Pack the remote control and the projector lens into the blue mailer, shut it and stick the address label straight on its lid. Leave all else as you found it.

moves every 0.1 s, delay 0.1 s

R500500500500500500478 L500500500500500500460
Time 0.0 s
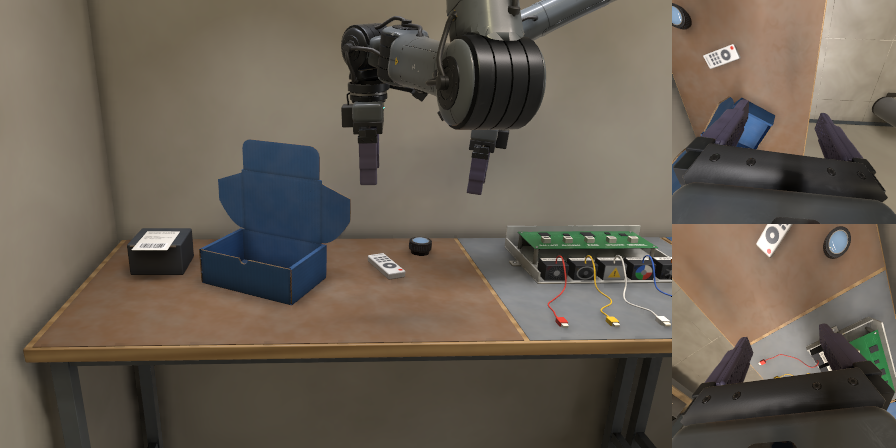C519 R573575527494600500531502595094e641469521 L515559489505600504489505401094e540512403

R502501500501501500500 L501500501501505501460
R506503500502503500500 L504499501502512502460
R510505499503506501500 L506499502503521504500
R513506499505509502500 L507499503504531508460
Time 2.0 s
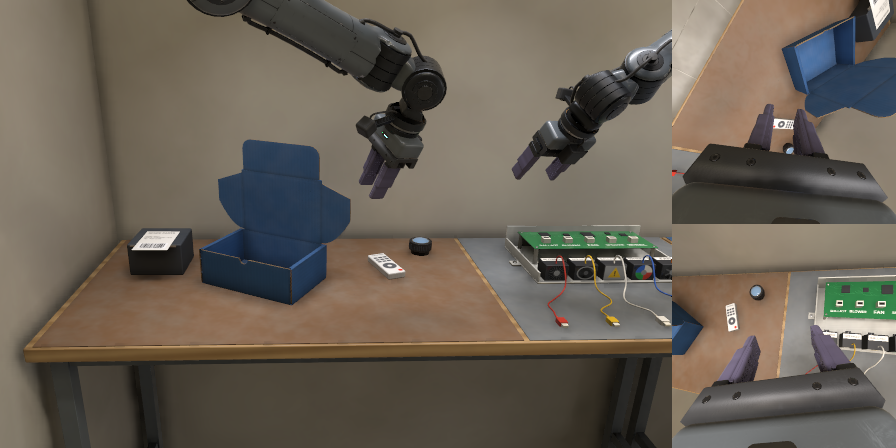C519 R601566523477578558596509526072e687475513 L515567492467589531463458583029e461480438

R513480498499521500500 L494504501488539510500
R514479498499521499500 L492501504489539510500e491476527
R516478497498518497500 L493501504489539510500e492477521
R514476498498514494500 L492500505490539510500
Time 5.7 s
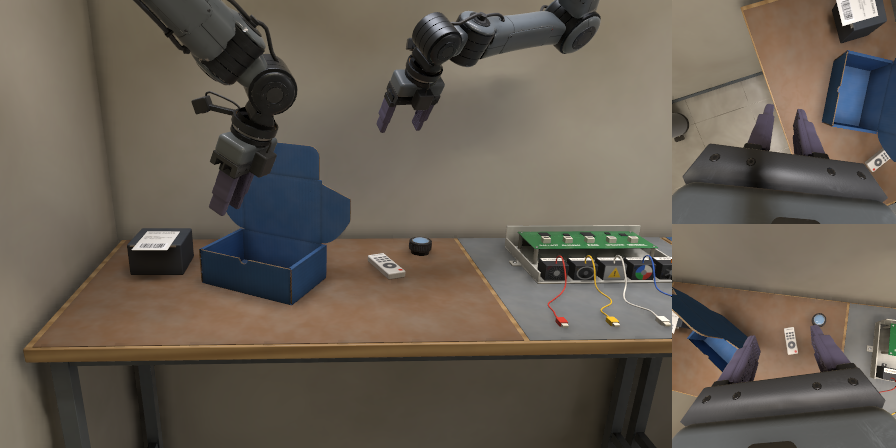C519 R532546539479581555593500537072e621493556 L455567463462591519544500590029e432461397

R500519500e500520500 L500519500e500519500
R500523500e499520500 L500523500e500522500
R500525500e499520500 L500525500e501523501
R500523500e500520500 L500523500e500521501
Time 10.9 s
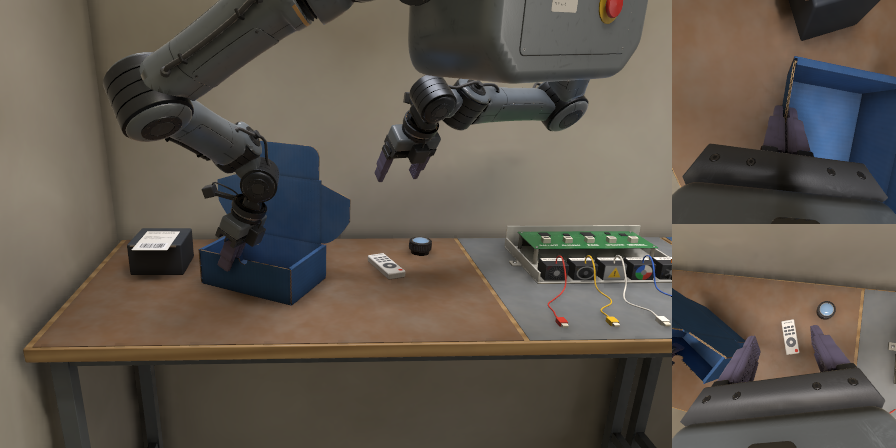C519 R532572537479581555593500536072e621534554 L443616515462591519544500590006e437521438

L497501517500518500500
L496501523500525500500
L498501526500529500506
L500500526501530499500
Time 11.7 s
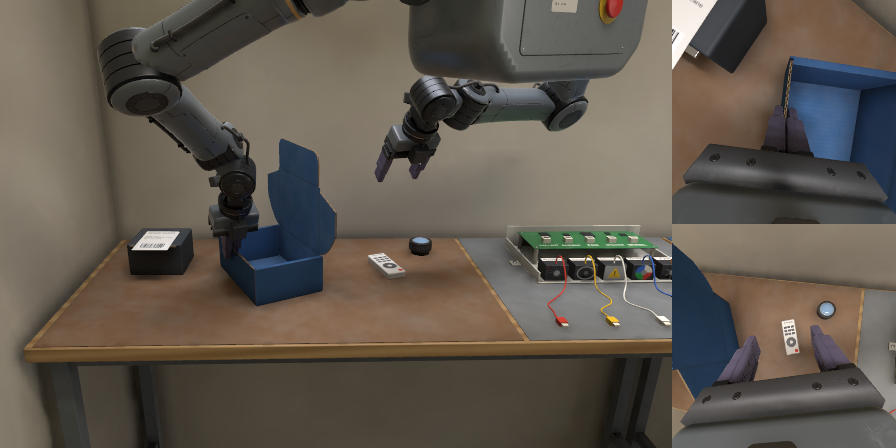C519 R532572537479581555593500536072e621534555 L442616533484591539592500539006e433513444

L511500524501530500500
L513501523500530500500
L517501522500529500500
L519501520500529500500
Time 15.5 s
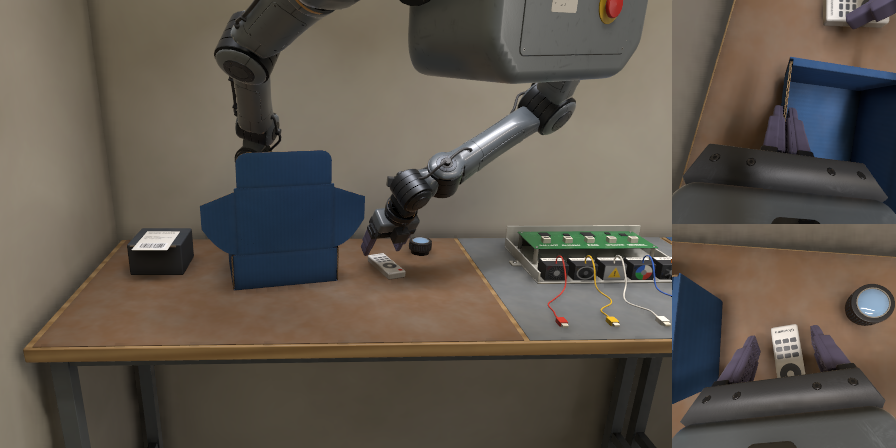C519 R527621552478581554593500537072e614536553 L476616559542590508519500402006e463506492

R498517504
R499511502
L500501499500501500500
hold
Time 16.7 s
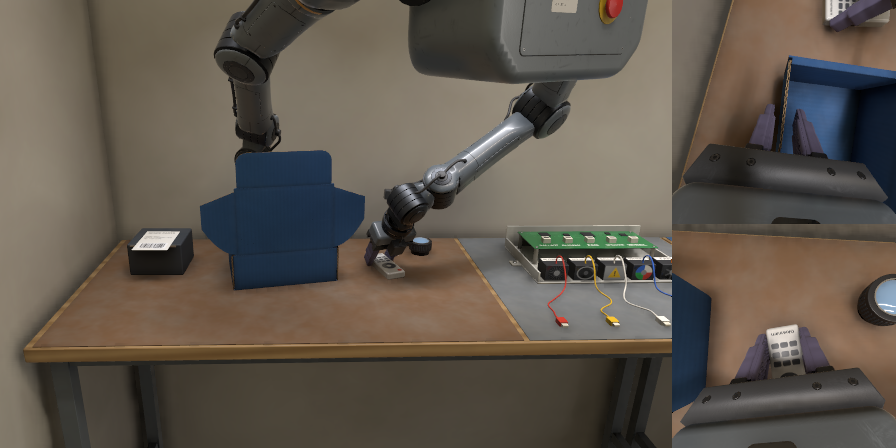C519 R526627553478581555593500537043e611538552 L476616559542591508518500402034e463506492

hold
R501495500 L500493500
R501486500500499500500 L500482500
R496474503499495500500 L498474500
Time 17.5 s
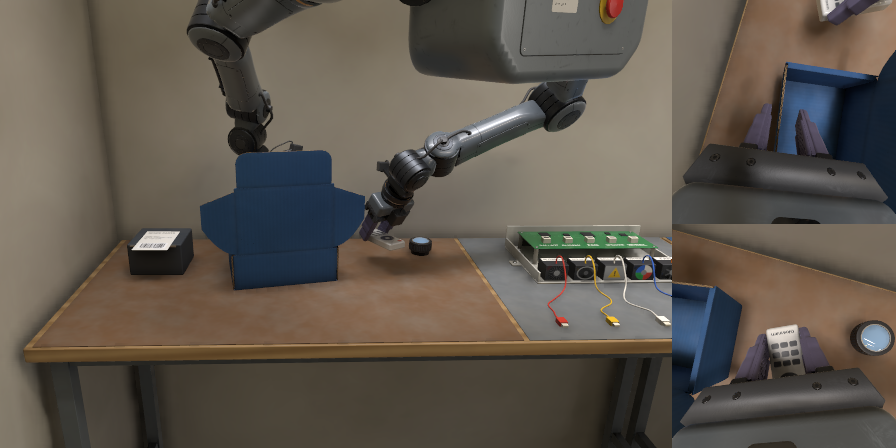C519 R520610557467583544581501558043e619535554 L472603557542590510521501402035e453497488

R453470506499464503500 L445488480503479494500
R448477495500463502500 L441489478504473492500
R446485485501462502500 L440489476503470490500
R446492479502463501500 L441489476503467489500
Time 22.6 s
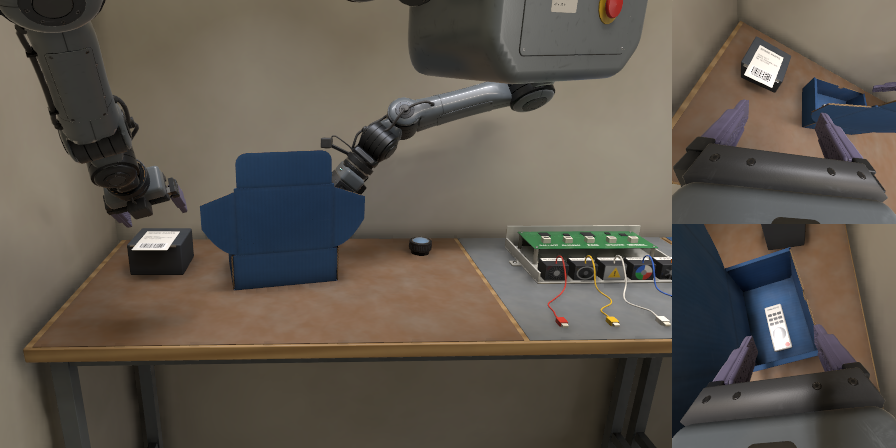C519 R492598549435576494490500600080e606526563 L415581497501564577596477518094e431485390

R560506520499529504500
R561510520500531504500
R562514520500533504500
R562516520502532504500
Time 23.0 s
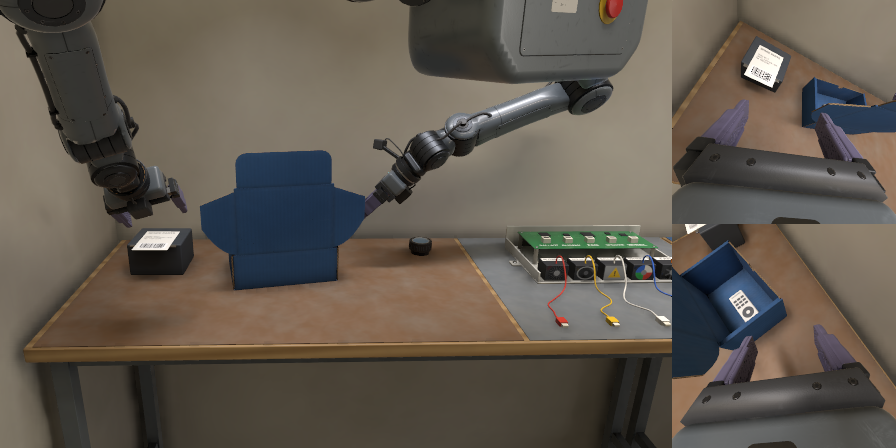C519 R518600558434572522533502594080e634526558 L415581497501564577596477518094e431485390

R562517519503530503500
R561519518503525502500
R556520517503518501500
R543519516503510500500
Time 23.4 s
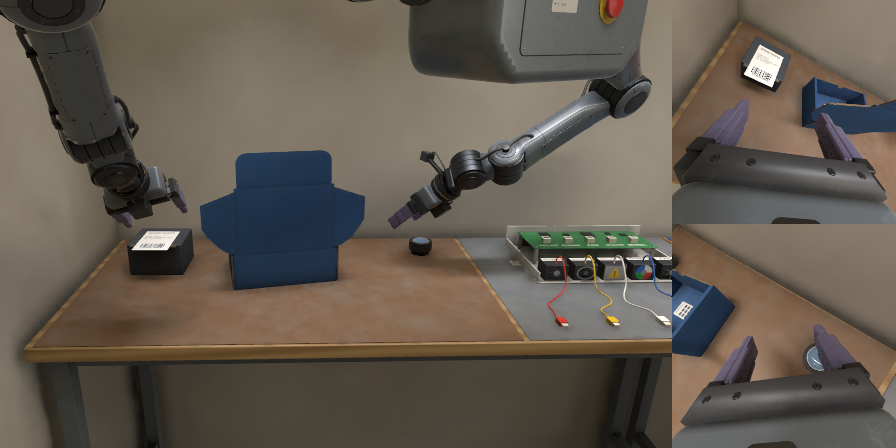C519 R544607566445568548567502574080e650526549 L415581497501564577596477518094e431485390

R526518512502504500500
R511513506
R503506502
hold
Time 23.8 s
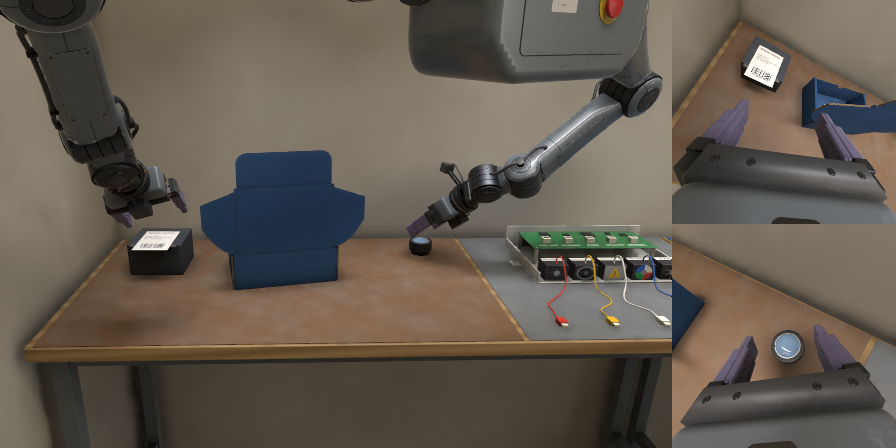C519 R553613571448567553572501570080e654525547 L415581497501564577596477518094e431485390

hold
R498508501
R497516503
R496520503
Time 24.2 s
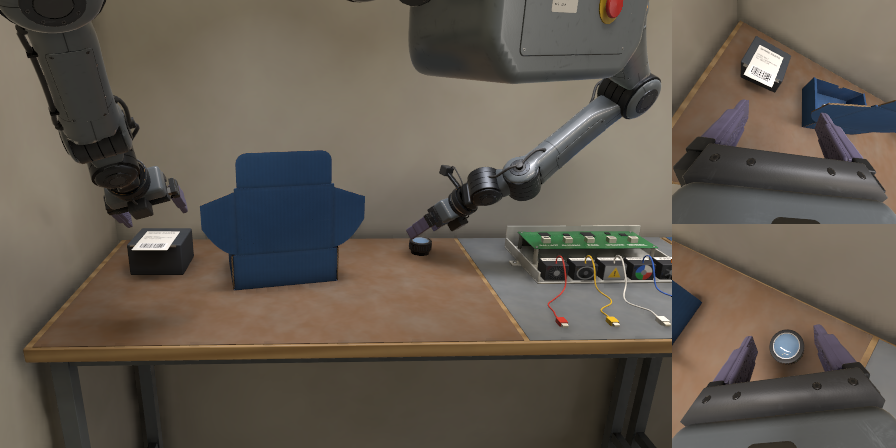C519 R553616571448567553572500570080e653526546 L415581497501564577596477518094e431485390

R497520503
R497520502
R498518502
R499510502
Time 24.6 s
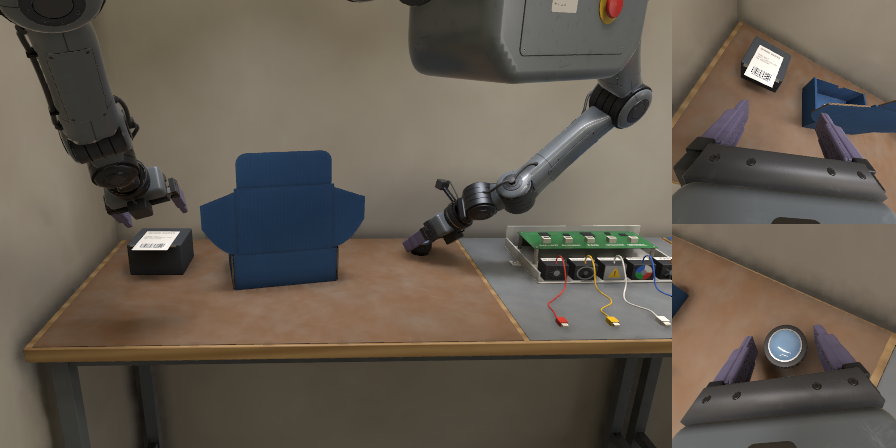C519 R551625573448567553572500570080e649531545 L415581497501564577596477518094e431485390

hold
hold
R500500500
R500500500500501499465
hold
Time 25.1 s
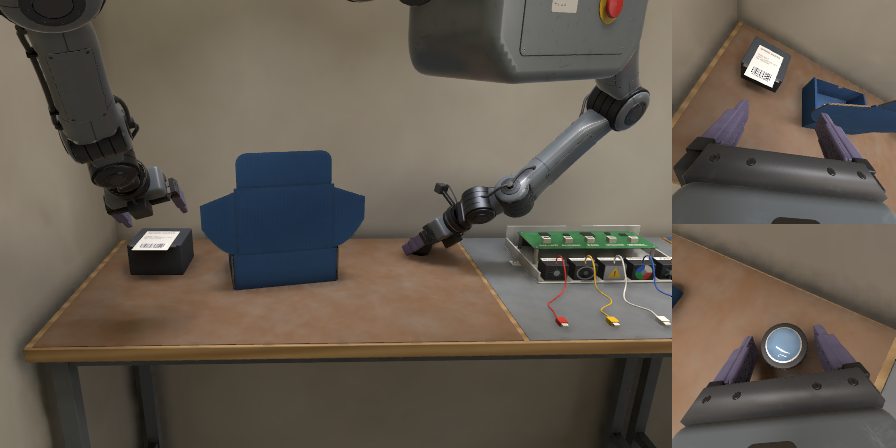C519 R551626573448567553572500570080e648532544 L415581497501564577596477518094e431485390

R500500500500500500500
hold
hold
hold
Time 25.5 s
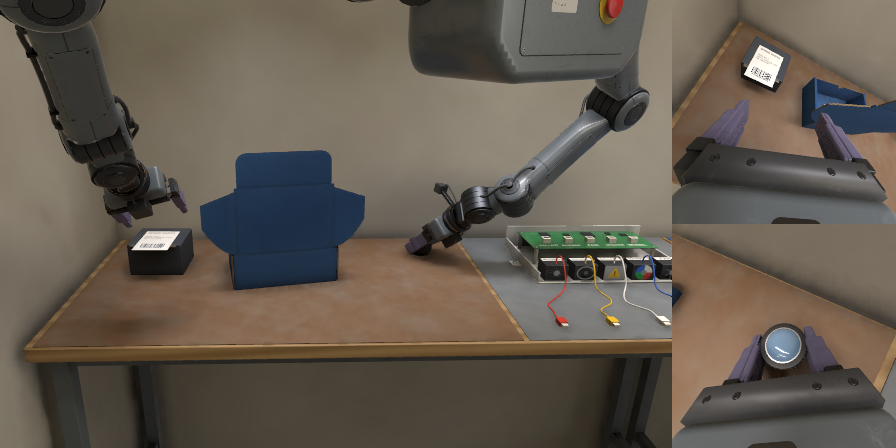C519 R551626573448567554572500569055e647532544 L415581497501564577596477518094e431485390

R500499500
R499491499
R497481499500499500500
R487475498499495499500
R475474494499491499500
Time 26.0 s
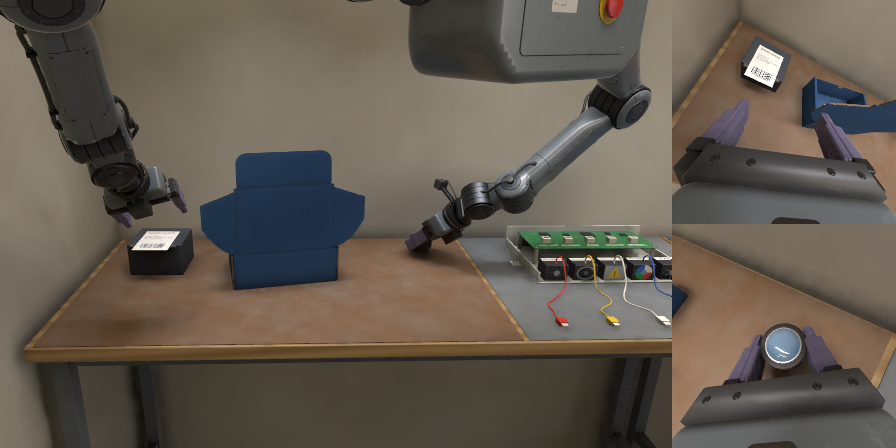C519 R551622572448567553572500570055e649531545 L415581497501564577596477518094e431485390

R461473490499487499500
R450473485498484499500
R444474483498480499500
R443477482498478500500
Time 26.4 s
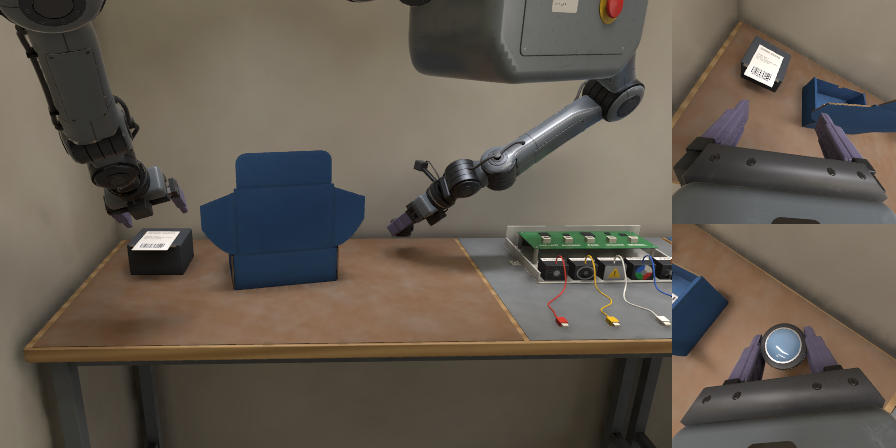C519 R535611568441569542558500582055e646528550 L415581497501564577596477518094e431485390

R443480480498477501500
R443483479499476501500
R443486478500476501500e456500516
R442488477500476502500
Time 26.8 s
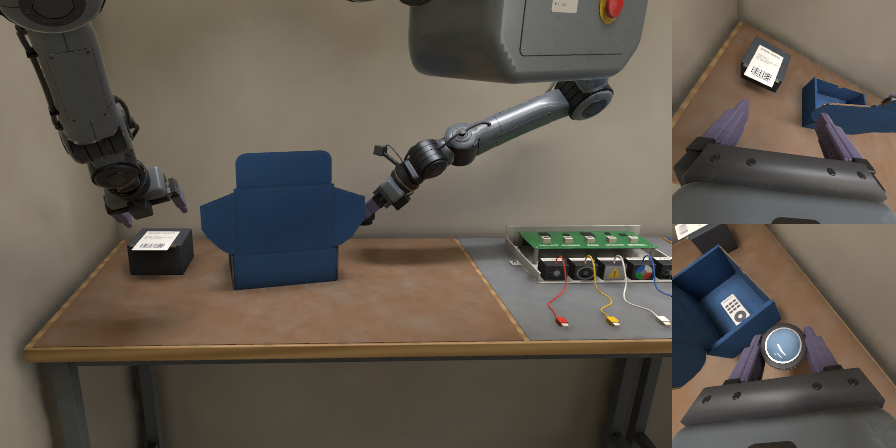C519 R510602559430569518526502596055e632529557 L415581497501564577596477518094e431485390

R442490477501477502500
R443492477501478502500
R443494477501481502500
R444497479501484501500
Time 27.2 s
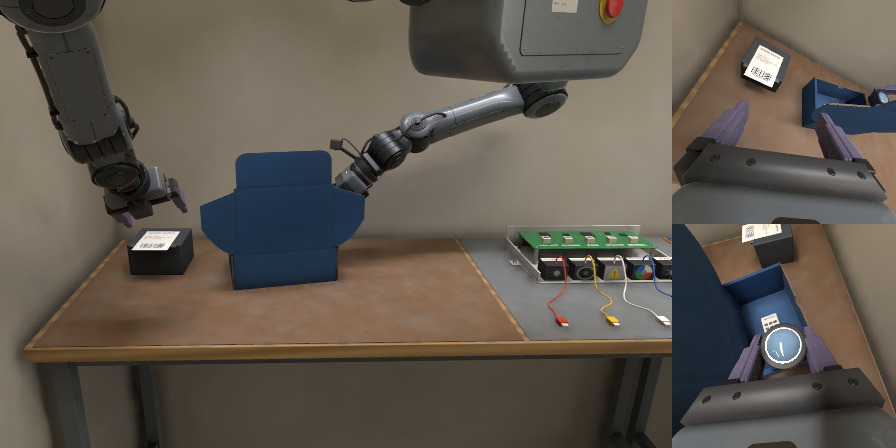C519 R485598548426567493491501600055e609529561 L415581497501564577596477518094e431485390

R447503481501491500500
R452507484500497500500
R466511488
R479512494500500500500
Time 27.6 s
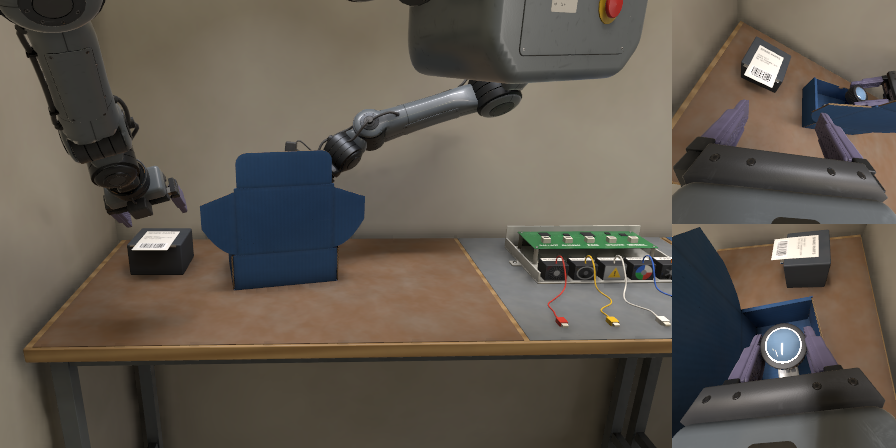C519 R462599540428567482476500597055e584528556 L415581497501564577596477518094e431485390

R492508499
hold
hold
R500500500
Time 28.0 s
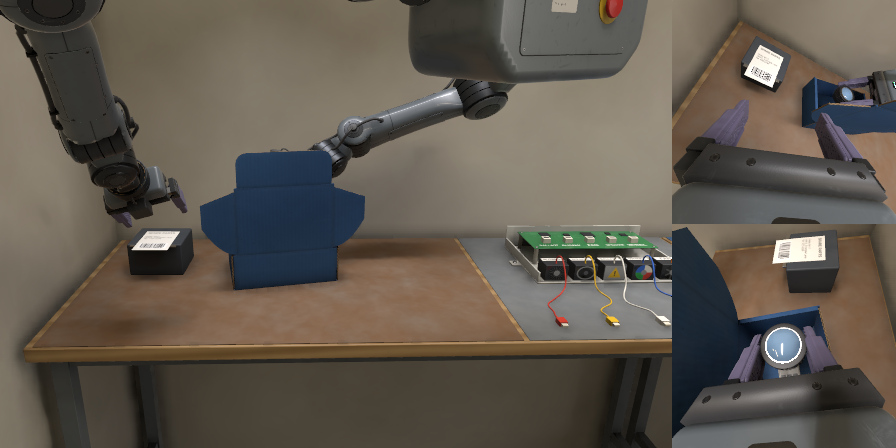C519 R456602538428567482476500597055e577529552 L415581497501564577596477518094e431485390

R499501500
R497509498
R494518497
R491526494
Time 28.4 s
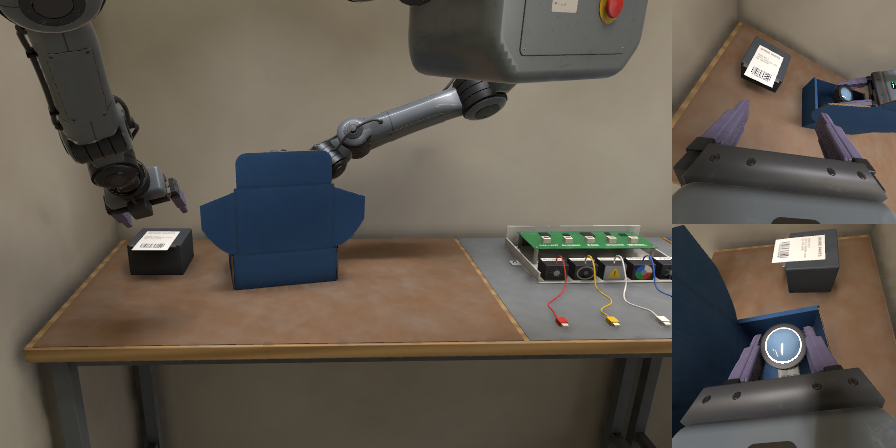C519 R455604538428567482476500597055e576529551 L415581497501564577596477518094e431485390

R490530493
R491528494
R493524497
R496519498
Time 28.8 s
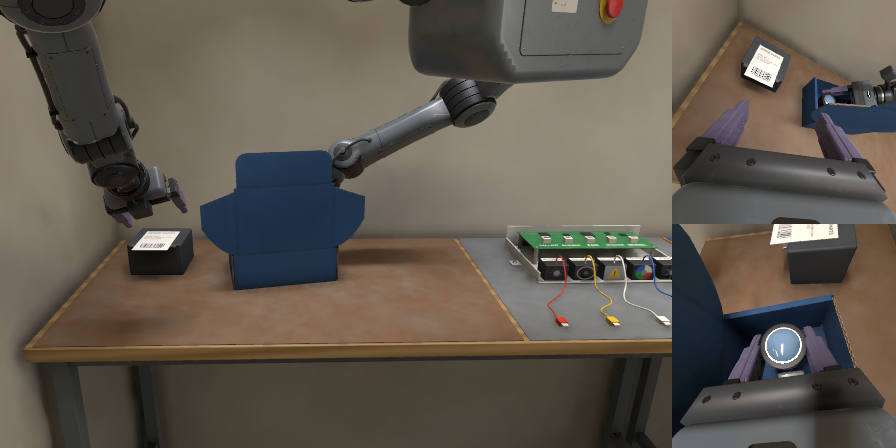C519 R451616535428567481475500597055e567532542 L415581497501564577596477518094e431485390

R498515499
R500514500
R500512501
R500507500
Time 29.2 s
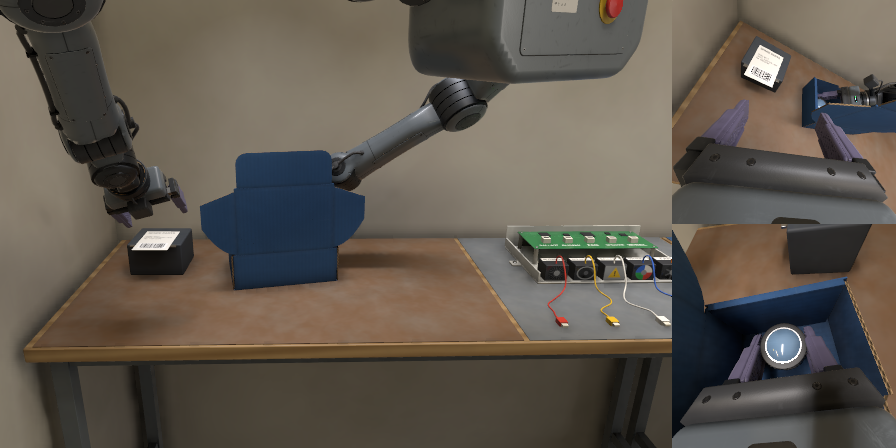C519 R450623534428567482476500597055e561532535 L415581497501564577596477518094e431485390

hold
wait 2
R500500500500500500526
hold
hold
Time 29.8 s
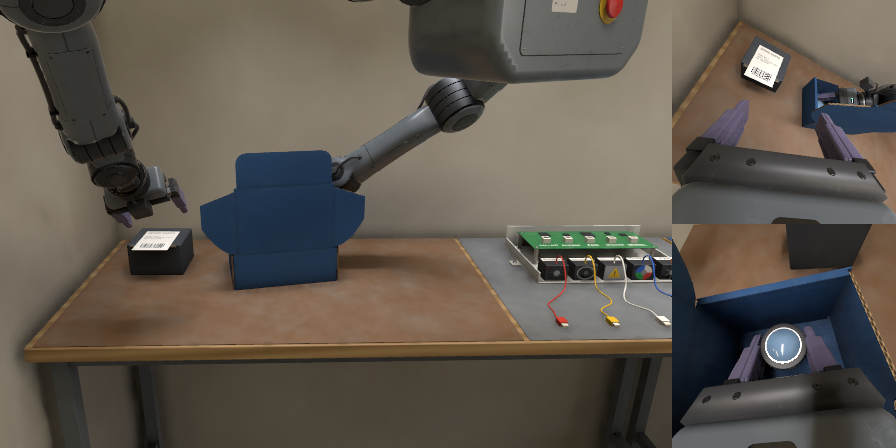C519 R450625534428567482476500597055e559533533 L415581497501564577596477518094e431485390

hold
hold
hold
R500498500
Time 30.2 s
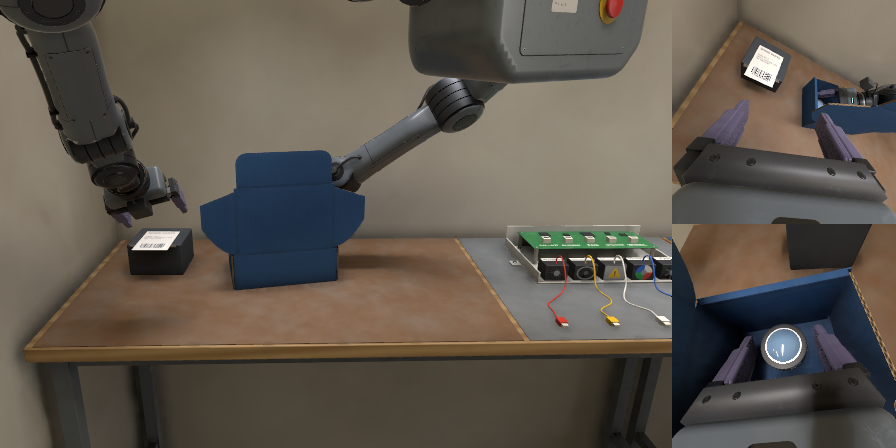C519 R450625534428567482476500597081e559533533 L415581497501564577596477518094e431485390

R502489501
R504478502
R506464504
R508454505501500500500
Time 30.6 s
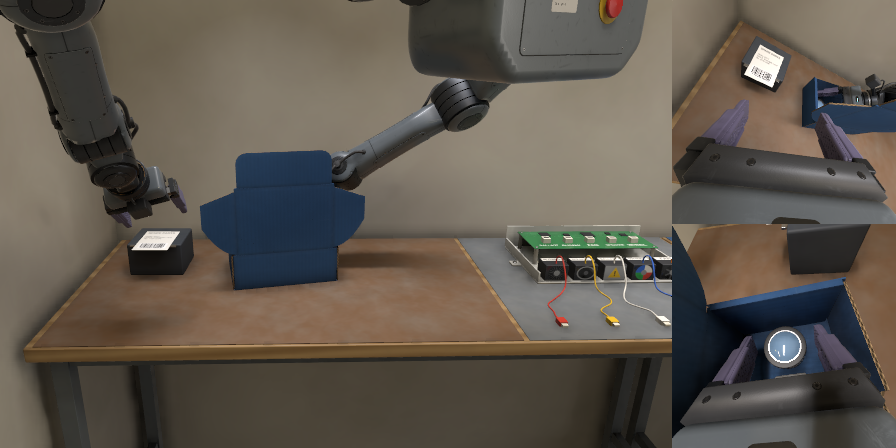C519 R451620535428567482476500597081e565533539 L415581497501564577596477518094e431485390

R513453511502501500500
R520458517503501500500e534490529
R532467525504501500500e541492527
R542477530505502500500
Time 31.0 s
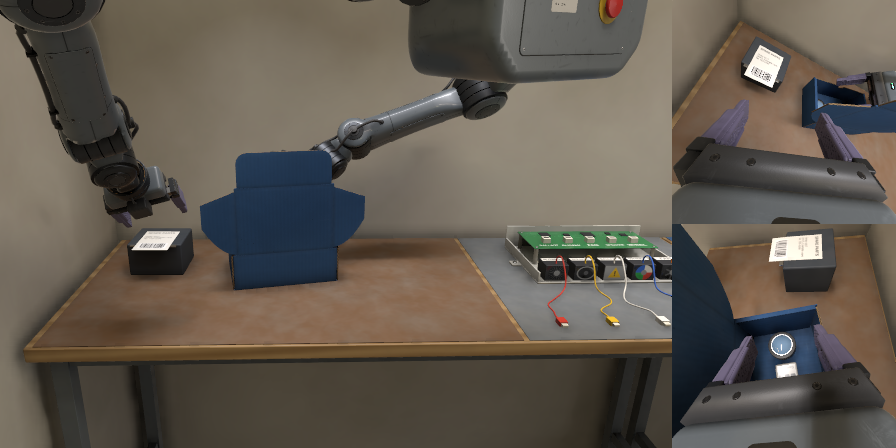C519 R457601540428567485477497597081e579528554 L415581497501564577596477518094e431485390

R551489531506503500500
R555499527506503501500 L500500500
R558507521505503501500
R560511516503503501500
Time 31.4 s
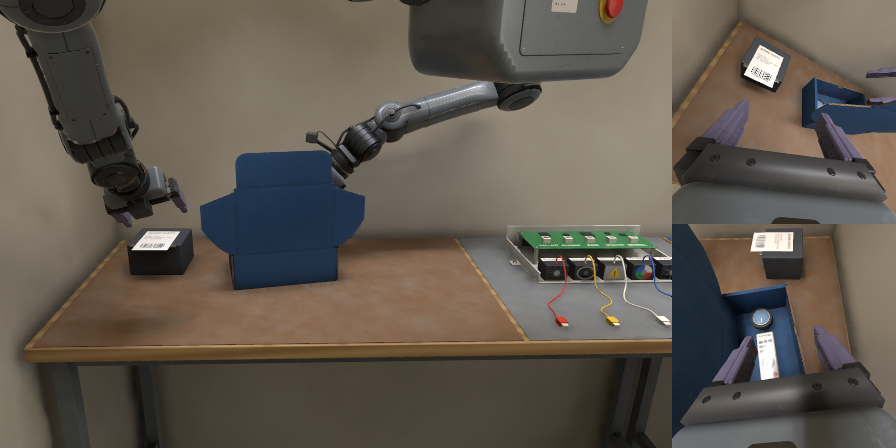C519 R478595553427568494481488598081e601525563 L415581497501564577596477518094e431485390

R560514509501503502500
R559515502500503503500
R558514491498503504500 L500502502
R554511481496502504500 L500504504
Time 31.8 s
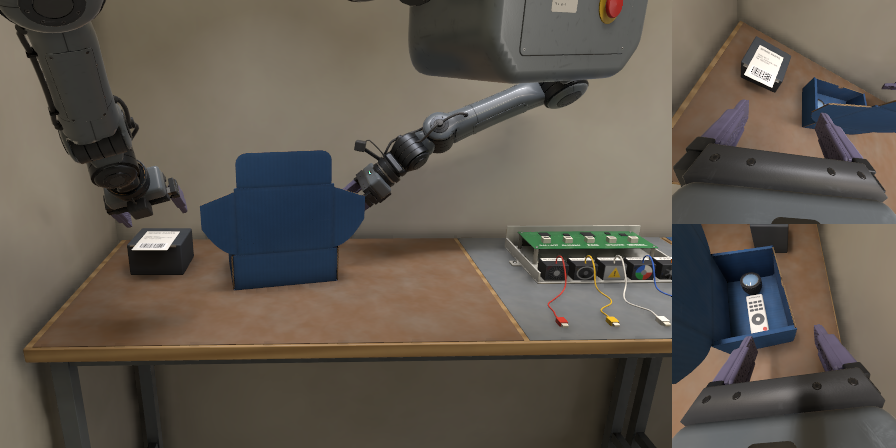C519 R504600558425566500487485598081e626523563 L415581497501564577596477518094e431485390

R544504471495502504500 L501505506
R531496462494502504500 L500506508
R517487453494502504500 L500508510
R506479450494502503500 L500509510
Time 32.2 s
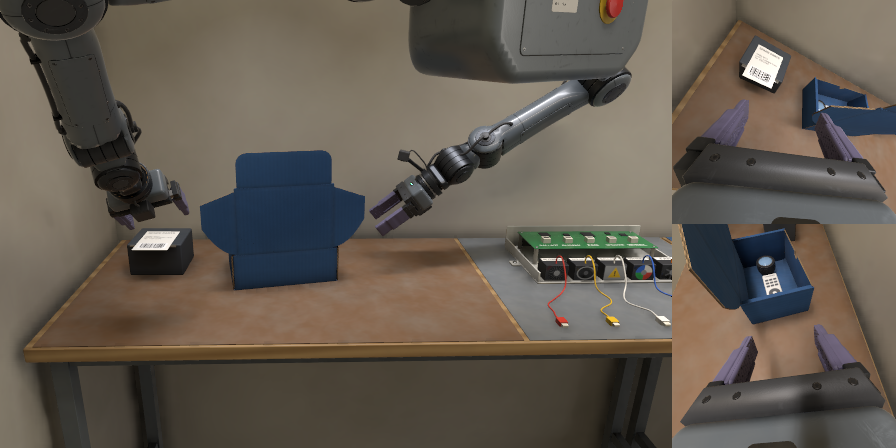C519 R524602546421562498491492599081e644521557 L415583500501564577596477517094e430487392

R496473451495502503500 L500507509
R490471455496502502500 L500506508
R489477466497502501500 L500505506
R492484478499501501500 L500503505
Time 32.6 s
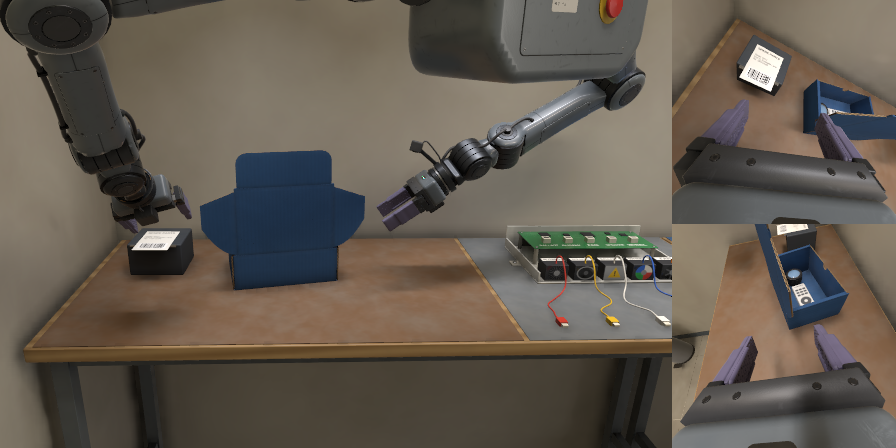C519 R524591525419558496494499600081e648523553 L415587504501564577596477518094e429491396

R496491489 L500502503
R498497496
hold
hold
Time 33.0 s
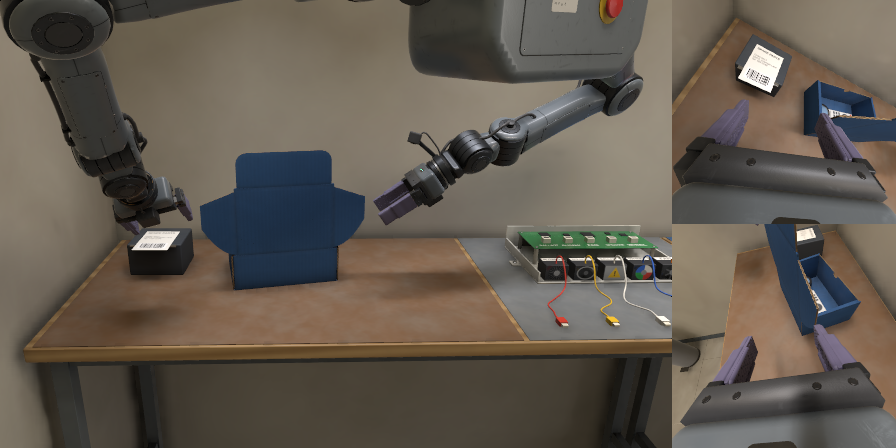C519 R522586519418558496495500600081e647525552 L415588505501564577596477518094e429492397

R493500502 L506500504
R486500504 L510500508
R486500505 L509499510e498500506
R491500506 L505499510
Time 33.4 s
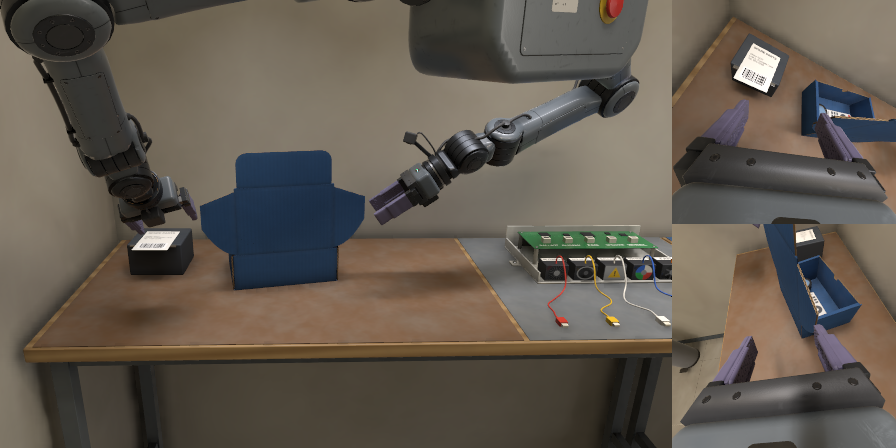C519 R519587520418557496495500600081e644527552 L418588507501564577596477518094e429492398

R493500509 L503500512
R492499512 L503500515
R490499514 L504500518
R488499513 L506500520
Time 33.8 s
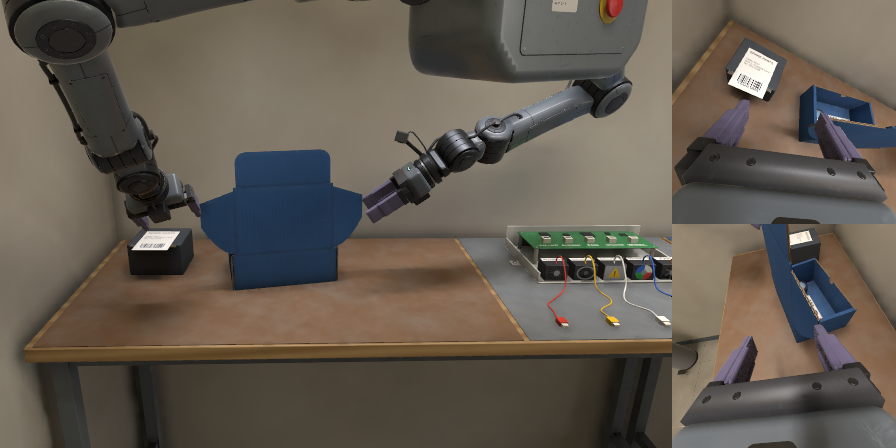C519 R516587524419558497496500600081e642527554 L418588512501564577596477518093e428493401

R485499513 L509500520500502498500
R484499512 L510501520500503497500
R484499510 L511501518500503497500
R483499509500500501500 L513501517500503498500
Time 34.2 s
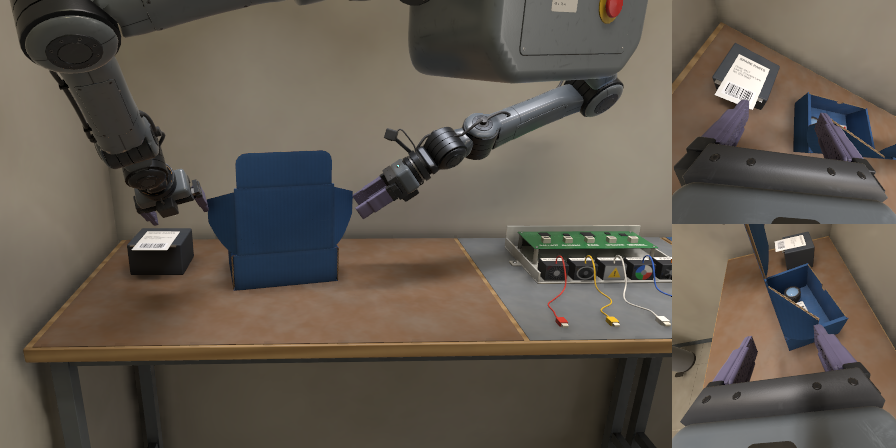C519 R511587529418558497496500600081e638527556 L420588520503564577596476517093e427496407

R481500507500505501500 L514501515500503498500
R478500505500510500500e480513497 L515501513500502497500
R477500502500513500500 L515501510500502497500
R477499501500515500500 L515501509500502498500
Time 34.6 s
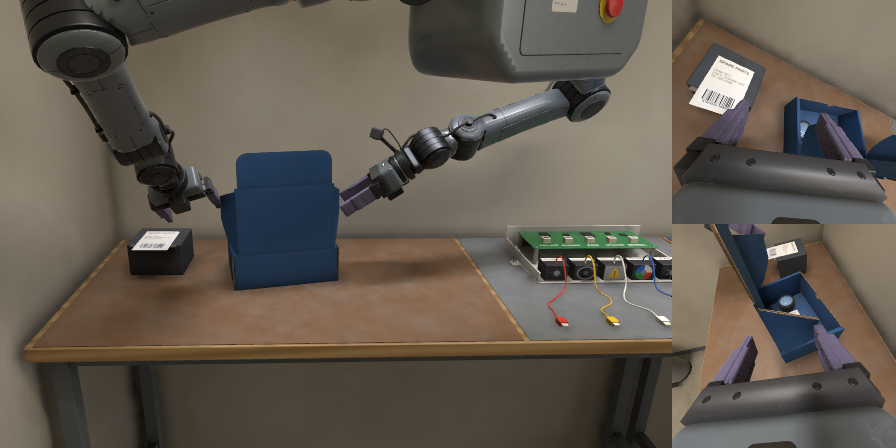C519 R502587532418557503503500600081e631530556 L426588527508564576595472513093e427499412

R479500499500515500500 L514501507499502498500
R481501499500514500500 L513501506499502498500
R487504503500510500500 L508503507500501498500
R492506507500505500500 L503505508
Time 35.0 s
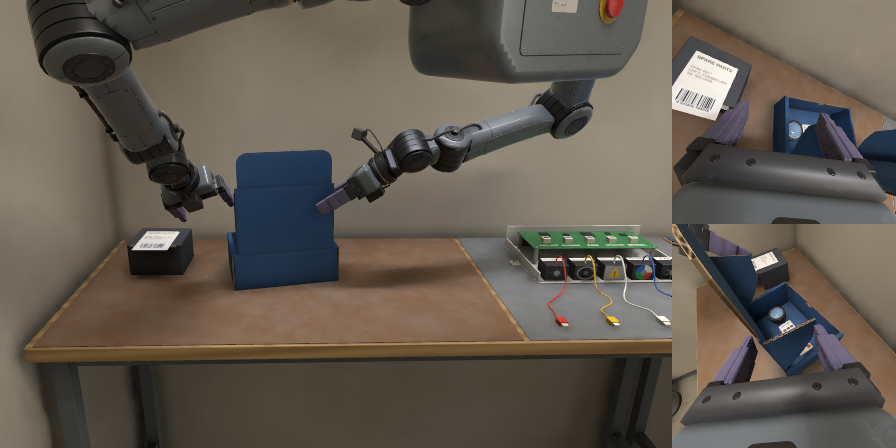C519 R493587533421557521525500597081e621539550 L432589530512565575595470510093e427500415

R495509512497504501500 L500509512
R494511515494505502500 L498513515
R494513514492505502500 L497515514
R495514512492506503497 L497516512
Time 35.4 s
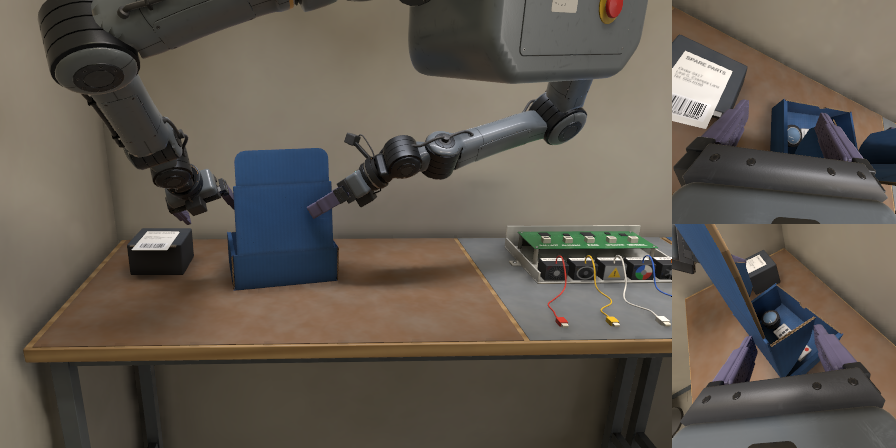C519 R490590537422557524533505594081e618541548 L432593535513564576594468510093e427504421

R496514510492506502509 L498516510e503508517
R497514509493506501500 L498515508
R499511510496509501500 L496511506
R502509510499512500500 L493506502
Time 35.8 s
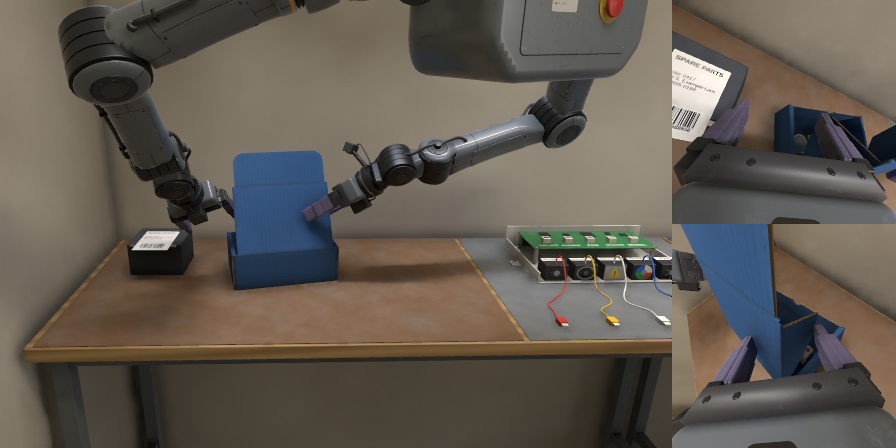C519 R488596541421557524540518590081e617542546 L431599540513564576594468510093e429508427

R503510510501511499500 L487498499
R503511511501509499500 L482491497
R502511511 L483488497
R502510509 L487489497
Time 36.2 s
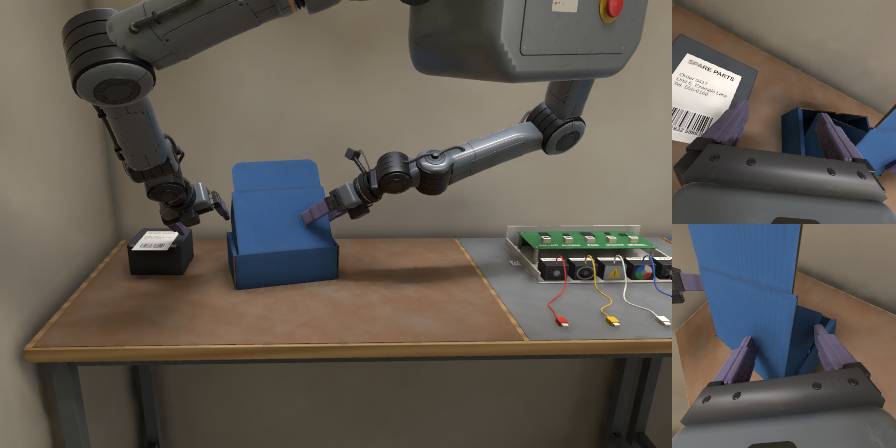C519 R489599545425557534553520583081e615545542 L426599539513564576594469510094e429507428

R503507507501501498500 L494494499
hold
L501500500
hold
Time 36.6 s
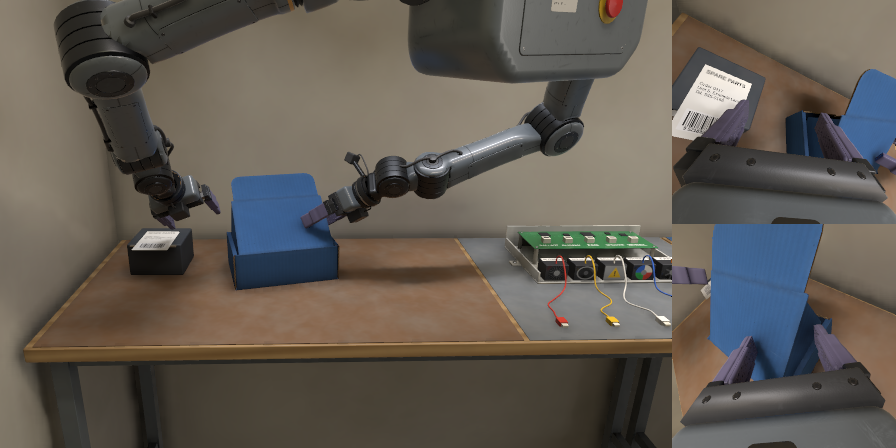C519 R488601546426557535554520582081e615545542 L422596539513564575594469510094e428505427

R502503503 L501498501500500500460
R502504505502499499500 L505491504499496497460
R502506507502497499500 L511482508497491493460
R502507508503497498500 L523478516493483487500
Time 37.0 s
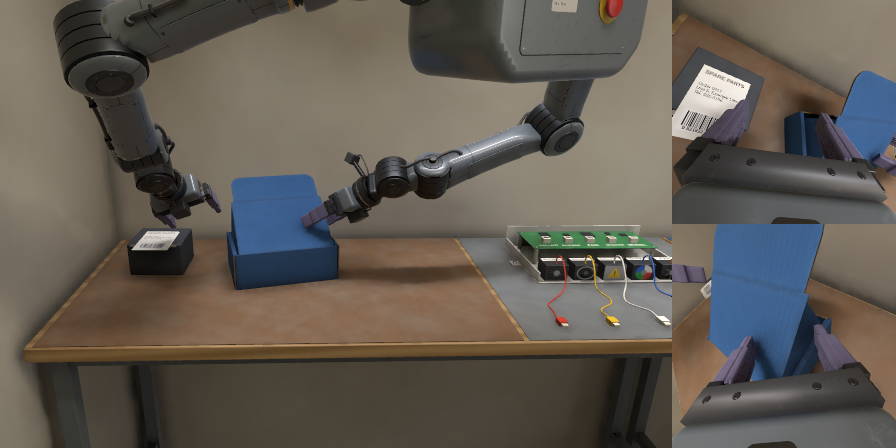C519 R488601547425557535553520582081e615545542 L423595539513564575593467513094e428505426

R503508509504497497500 L535479525491476482500
R503508508505497496500 L542486529490471479460
R503509508505497496500 L543494530491468478460
R502509506505498497500 L541502530493466478460
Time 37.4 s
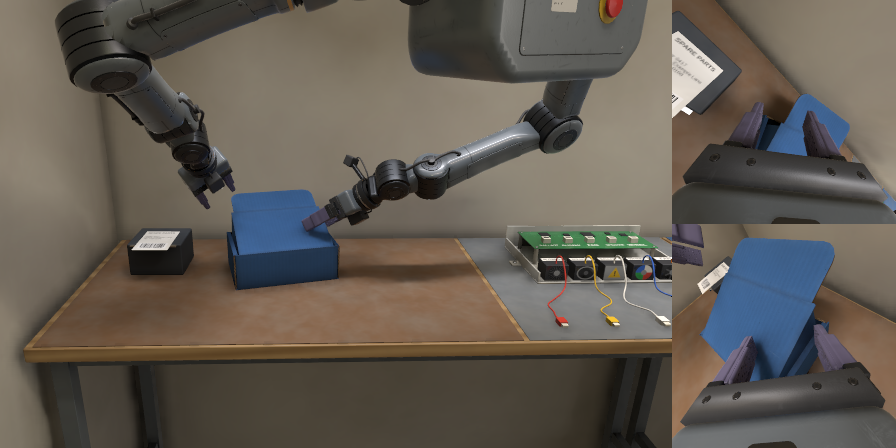C519 R488604549425557533549515586081e615544543 L436586548505571570573449546054e428505431

R502509504504498498500 L539508530494464479460e517522539
R501507501503498498500 L537514531496464480460e523525541
L536518532499464482460
L531524527500469485500
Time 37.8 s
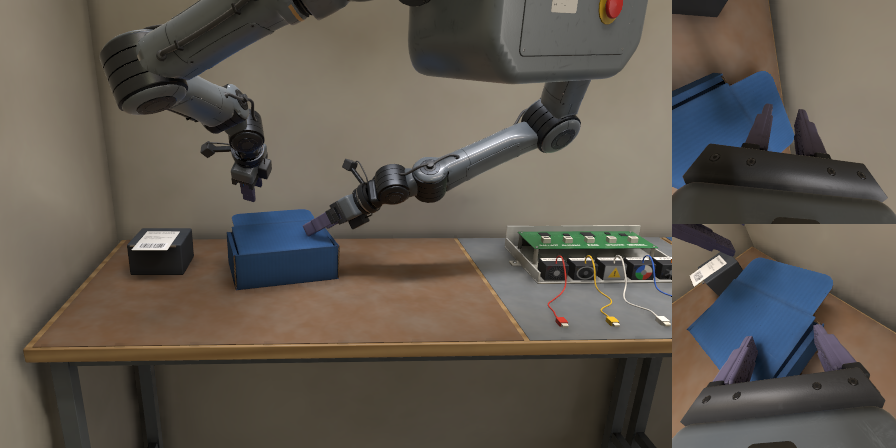C519 R489606551425557534547510588080e614544544 L453589562493577564520438576025e435515448

L524528522500476488500
L512530514497485493500
L504529507495494496500
L500525502494498498500
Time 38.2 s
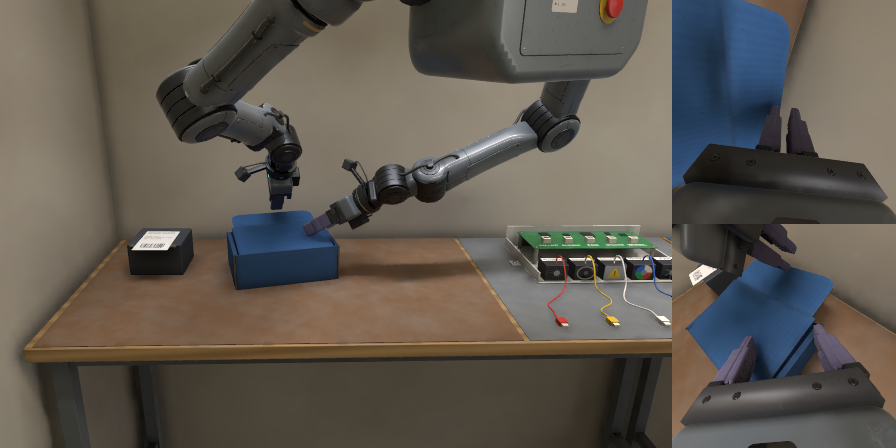C519 R489606551425557534547509588080e613544544 L463601572484580558480440577007e449526461

L499520499493500498500
L500517498493500498500
L501516497493500498500
L501517495493500499500
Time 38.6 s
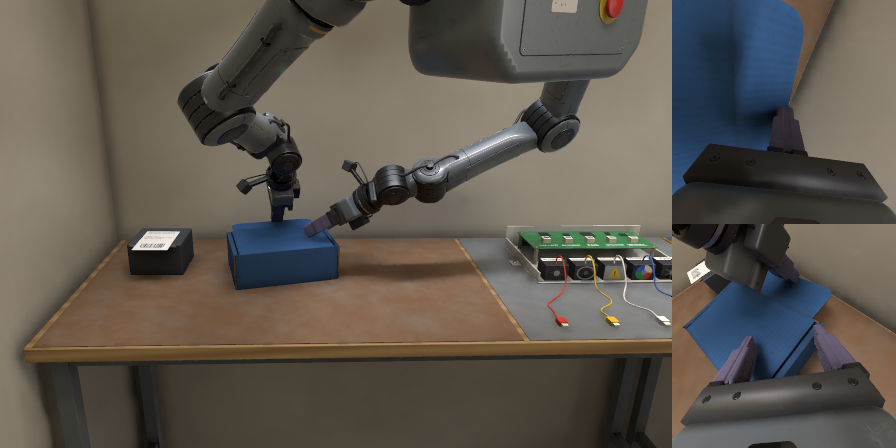C519 R489607551425557534547509588080e613544544 L463610573486586550477448582000e454528466

L502518493493500499500
L502517493494500498500
L501516494495500498500
L501514495496501499500
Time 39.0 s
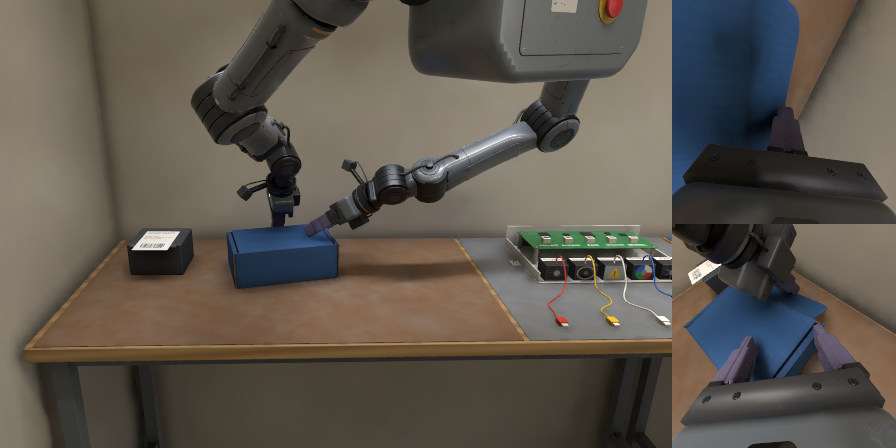C519 R489606551425557534547509588080e613544544 L464616571489590542475457587000e458528471

L501512494497501500500
R502499497498501500500 L501505497
R502494495496503501500 L500496500500500501500
R500485491495505502500 L499486504502500501500
